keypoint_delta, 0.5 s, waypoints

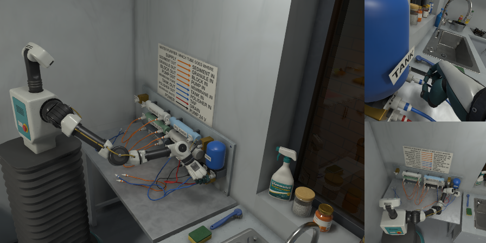R 164 1022 1394, 33 92 23, 56 0 -83, 0, tips 16 37 107, 20 53 108, 7 45 63, -10 43 56, -22 42 51. Base. Camera 1970, 2 44 90, 100 -5 0

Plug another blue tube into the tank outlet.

R503494505500499500500499500t503512493i502488492m500499501r500500500l501499500 B500500500
